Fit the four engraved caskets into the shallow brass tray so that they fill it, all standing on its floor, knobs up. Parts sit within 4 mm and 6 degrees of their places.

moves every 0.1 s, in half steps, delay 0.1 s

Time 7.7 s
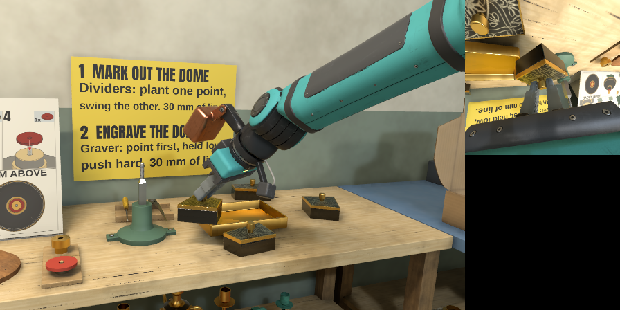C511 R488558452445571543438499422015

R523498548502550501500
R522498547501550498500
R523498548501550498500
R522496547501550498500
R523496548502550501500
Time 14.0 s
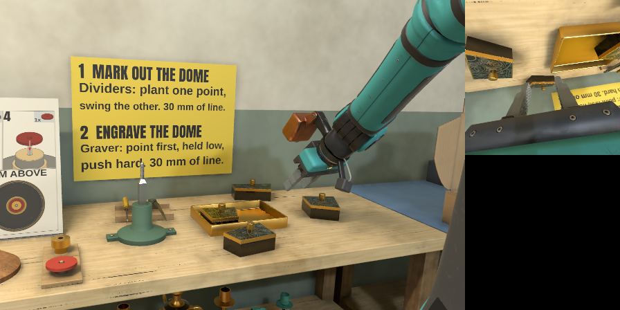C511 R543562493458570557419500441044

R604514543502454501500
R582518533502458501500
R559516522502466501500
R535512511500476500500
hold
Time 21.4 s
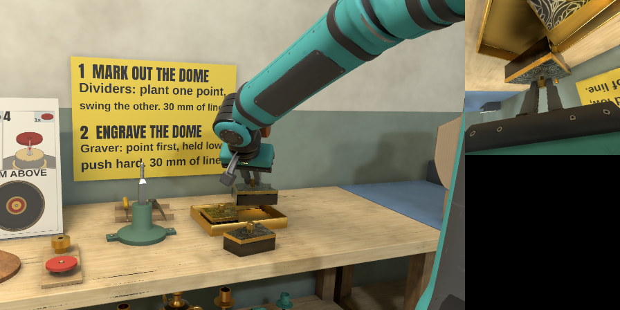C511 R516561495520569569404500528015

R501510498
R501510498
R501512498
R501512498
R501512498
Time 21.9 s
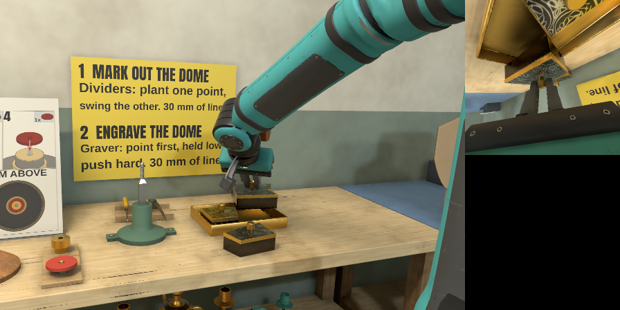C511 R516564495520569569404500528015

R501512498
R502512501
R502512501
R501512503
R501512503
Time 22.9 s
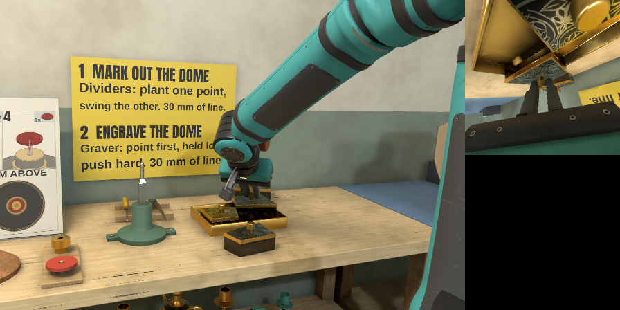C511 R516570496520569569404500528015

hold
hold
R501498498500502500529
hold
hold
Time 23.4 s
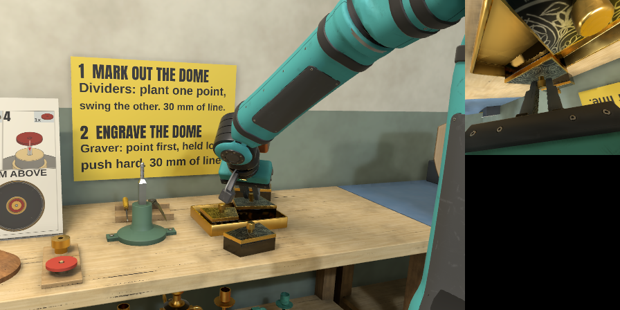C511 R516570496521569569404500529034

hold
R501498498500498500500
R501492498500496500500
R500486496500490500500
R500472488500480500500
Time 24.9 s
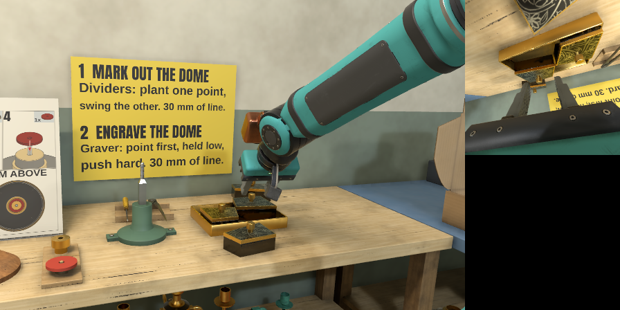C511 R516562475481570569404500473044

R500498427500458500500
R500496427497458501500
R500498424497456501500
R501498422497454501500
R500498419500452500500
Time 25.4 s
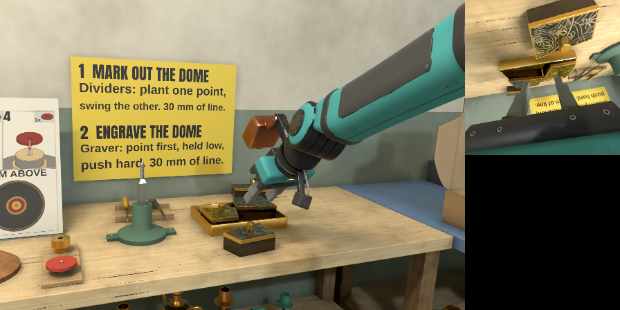C511 R516562461462571560415500447044

R500504424500450500500
R500510431500450500500
R499516444500454500500
R498518460500460500500
R499514474500470500500
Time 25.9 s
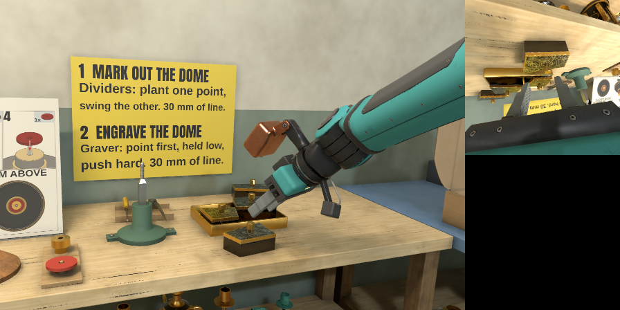C511 R516564447445571545437500422044

R501508487
R501502494499490502500
hold
hold
hold
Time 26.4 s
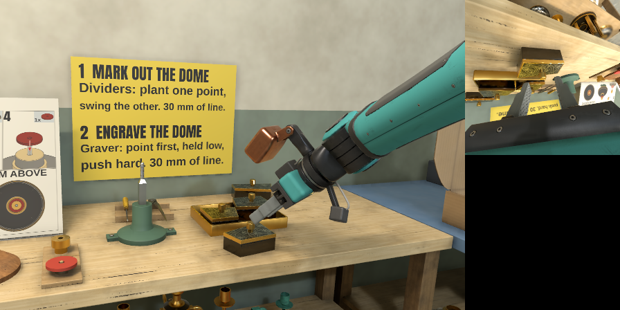C511 R516565444440570538446500416044

R495506501
R488514505
R481524510499500497500
R479528513499500497488
R479528513
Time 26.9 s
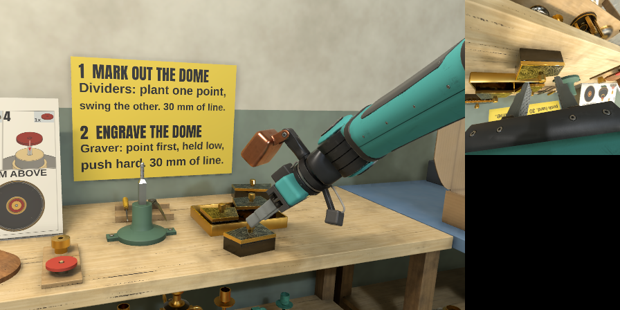C511 R514568445441571538446500416044

R481522512
R487514506
hold
hold
R501498498502500501468
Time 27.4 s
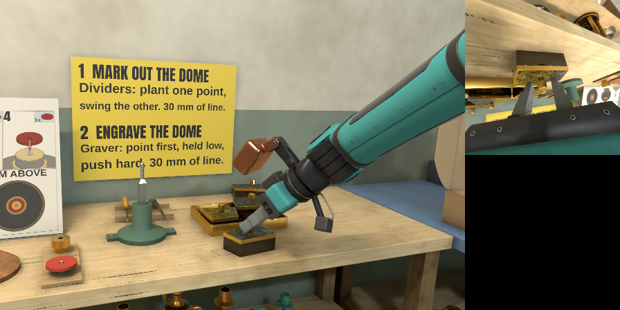C511 R511572447441571538446500416032

hold
R500498500
hold
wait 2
R499486502500502500500
R497470505
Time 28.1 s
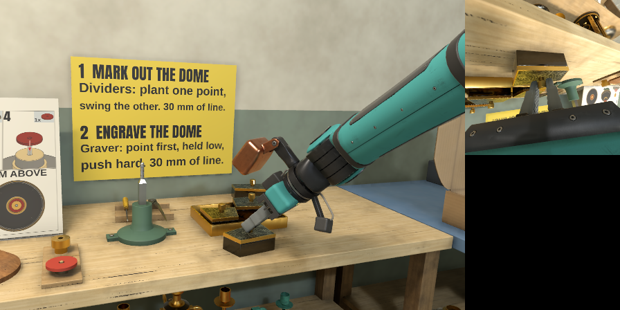C511 R511572448441571538446500416015

R492440518500506500500
R484416537500508500500
R474404561499514502500
R464408583501518503500
R458432598502520501500
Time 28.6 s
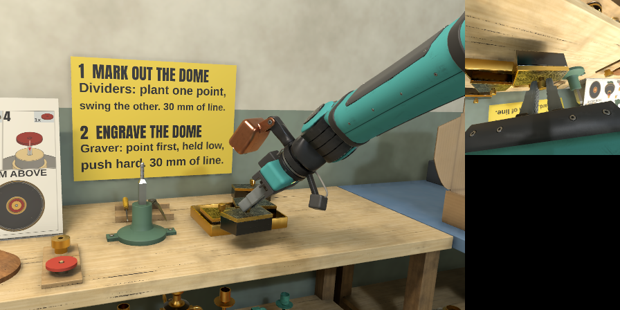C511 R509561453443572540442500418015

R454458605502522501500
R453478607502524501500
R453490607502524501500
R455500603502524501500
R457510595502522501500
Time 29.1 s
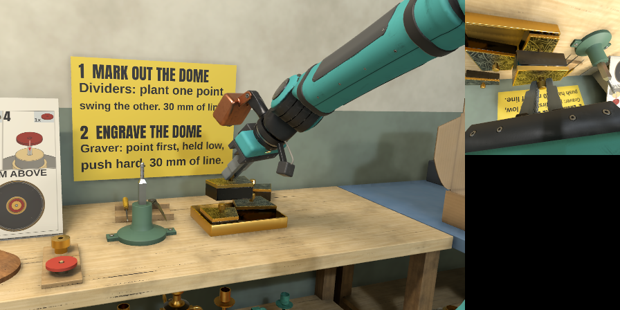C511 R500552473449571548431500428015

R465528577502518501500
R475542557502514501500
R486544533
R494536515502506501500
R500520504
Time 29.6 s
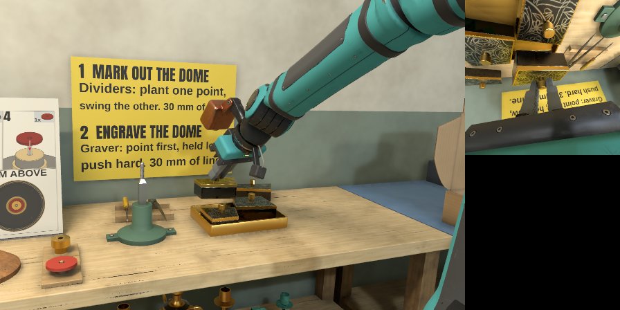C511 R493558489455571554423500437015

hold
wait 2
R501498498
hold
R501500498
R502500497
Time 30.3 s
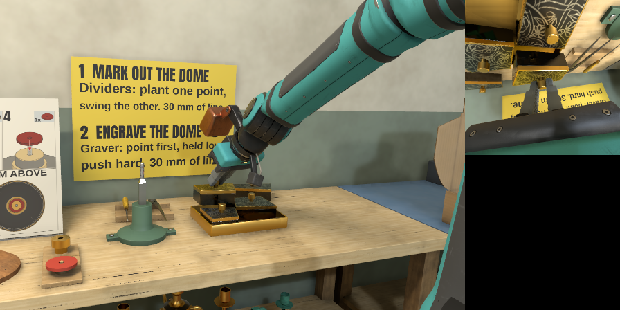C511 R493561489456571555422500438015

R502504497
R502506497
R501508498
R501510498
R501510498
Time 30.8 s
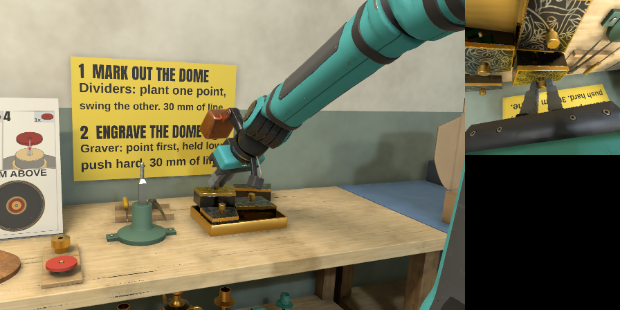C511 R493563489456571555422500438015

R501512498
R501512498
R501512498
R501510498
R501510498
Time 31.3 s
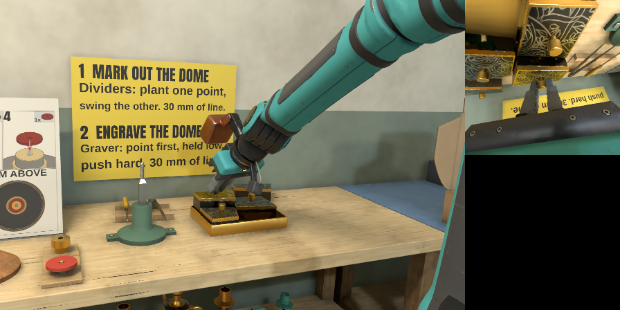C511 R493566489456571555422500438015

R501510498
R499510497
R499510497
R499510497
R500510500
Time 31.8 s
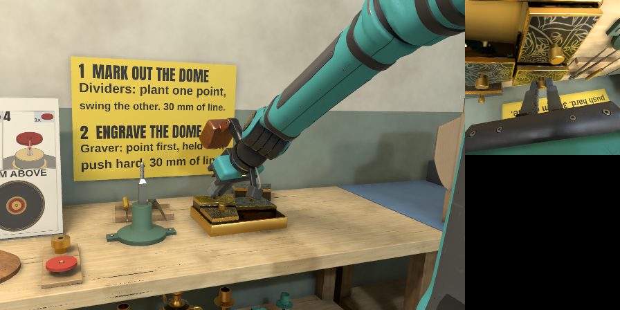C511 R493568489456571555422500438015

R500510500
R500510500
R501508498
hold
hold
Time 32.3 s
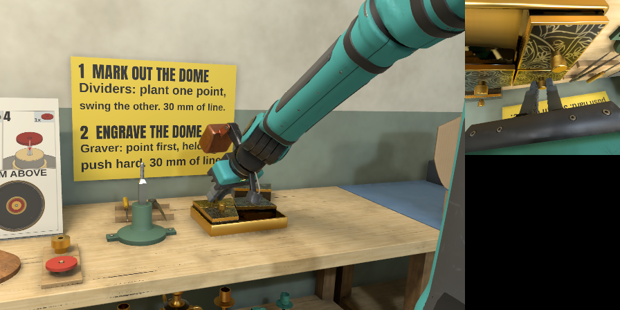C511 R493571489456571555422500438015

R501500498
hold
hold
R501496498
hold
hold
hold
R501498498500500500529
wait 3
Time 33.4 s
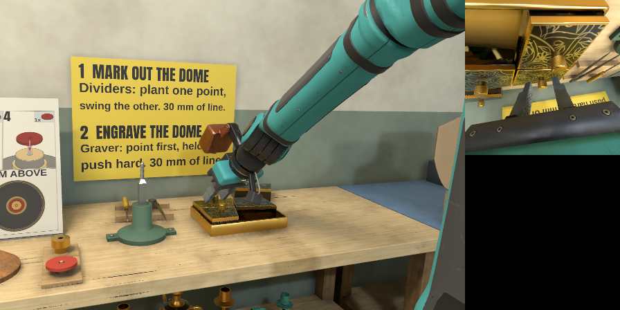C511 R493571489456571555422500438044

R501496498
R501492498
R502484501500496500500
R504470505500486500500
R509460512500476500500
R520454530502466501500
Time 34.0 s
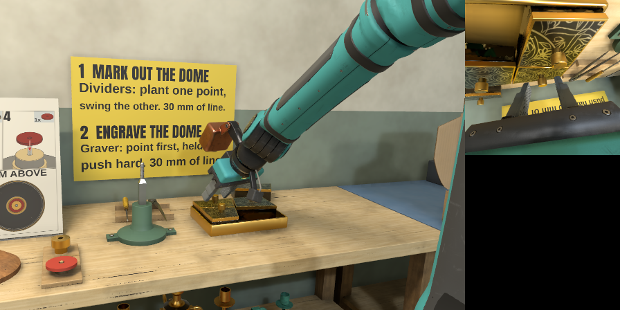C511 R493569489455571554423500436044

R532460548502458501500
R546472570502456501500
R556484583501454503500
R563492591501454503500
R566496595501454503500
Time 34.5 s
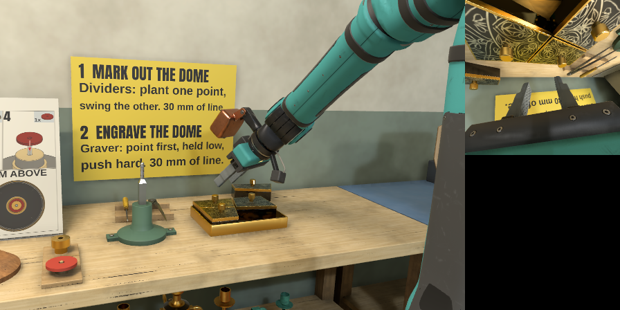C511 R499563499442570541443500418044

R566496595501454503500
R566498595502454501500
R568500594502456501500
R565506592500456500500
R560512585499456502500
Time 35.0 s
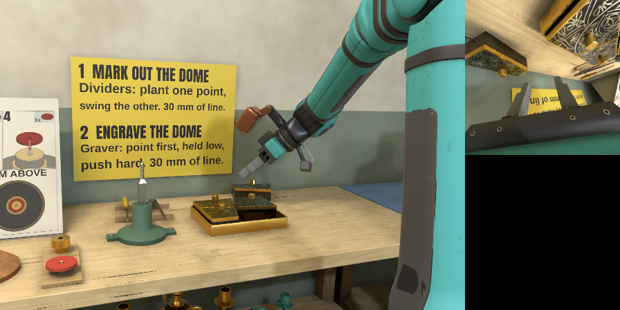C511 R514562521430569518475500403044

R551518573499458502500
R539518552499464502500
R525512533500472500500
hold
R504500505
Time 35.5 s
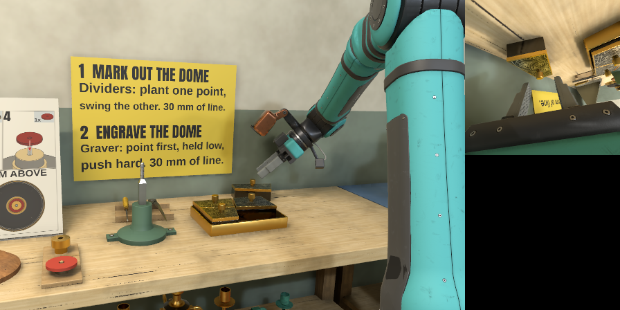C511 R523566533427569499500500400044

hold
hold
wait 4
R497496498
hold
hold
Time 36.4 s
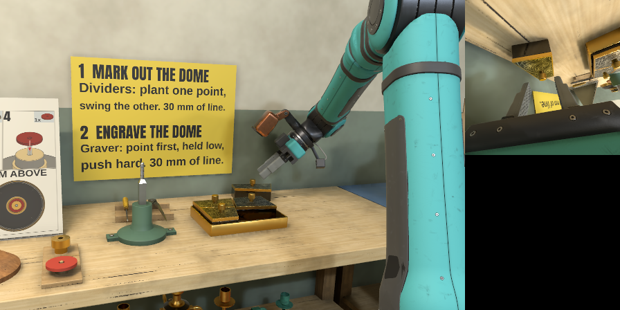C511 R523566534428569498502500400044

hold
R493504496501500503500
R484512496
R477520496
R472524496500500500488
R474522497
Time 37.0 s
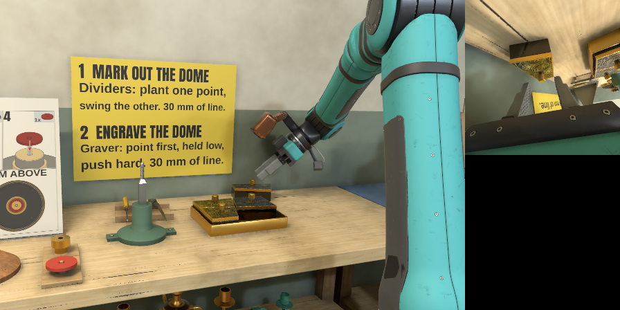C511 R521568533427568498502500400044

R477518496
R483510497
hold
hold
R499498497500500500468
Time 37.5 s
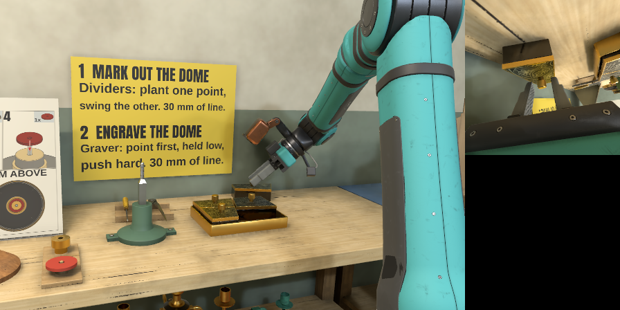C511 R517572533427568498502500400032

R499498497
hold
hold
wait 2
R499492497502504501500
R499484497502510501500
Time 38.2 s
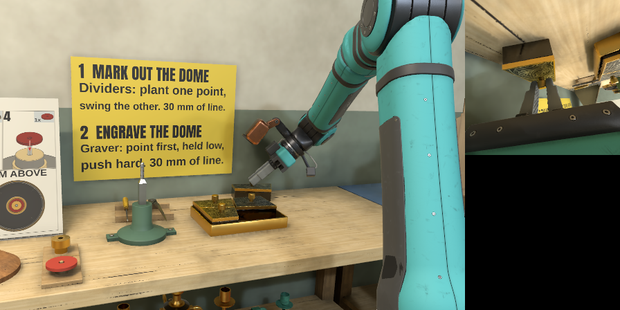C511 R517572533427568498502499400015

R499468495502522501500
R499452493500534500500
R500438488500544500500
R501430487500550500500
R502428480500552500500
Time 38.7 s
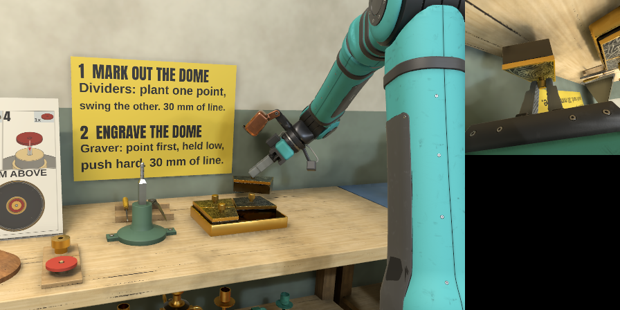C511 R517565532428568512483499401015

R502430476502554501500
R502440471502554501500
R503452467503552499500
R503470463501552498500
R502482460501552498500
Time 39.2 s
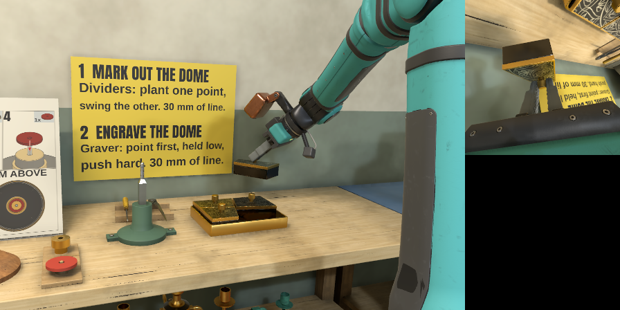C511 R517553527438568540446500416015

R501490457500552500500
R501494454502552501500
R503496454502552501500
R503498454500552500500
R504496456500550500500
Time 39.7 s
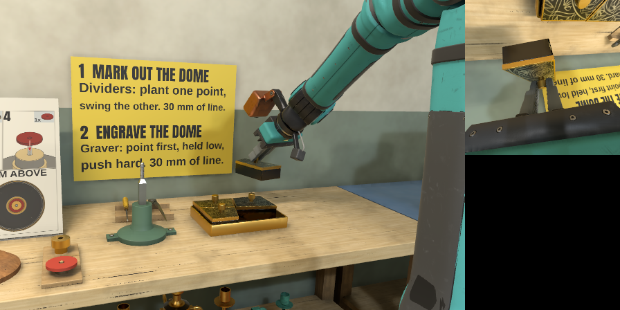C511 R518552520454568557421500438015

R503496458501548498500
R501496462501544498500
R500496463500540500500
R501494466502538501500
R503496467502536501500
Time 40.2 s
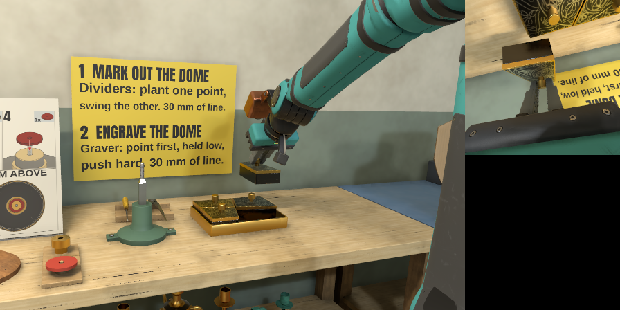C511 R518552512475569568406500466015

R503496467502536501500
R503496467500538500500
R503496463500542500500
R505496459500548500500
R506496457500552500500
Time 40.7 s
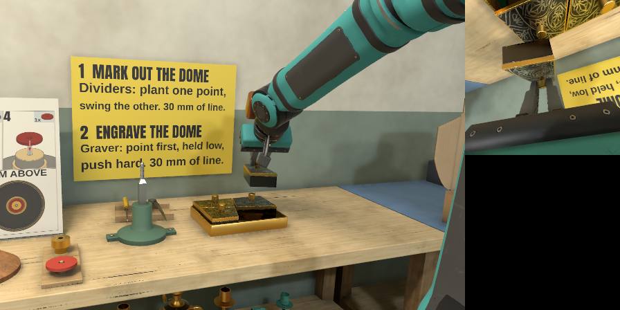C511 R519552505494569573400500492015

R505494455502552501500
R505494455503554499500
R506496453503554499500
R503496454500554500500
R503496454500552500500
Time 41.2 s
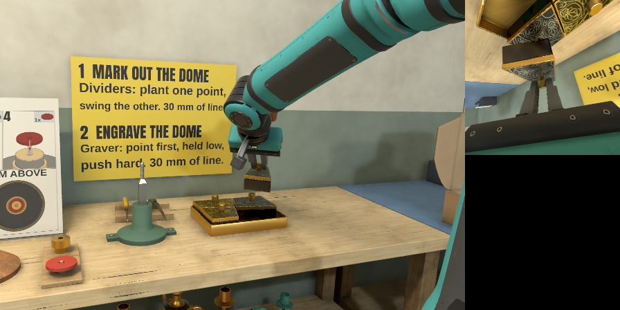C511 R520552495523568570405500531015

R504498452498552499500
R504498452498554499500
R503500454498554499500
R504498456500554500500
R504498461500554500500
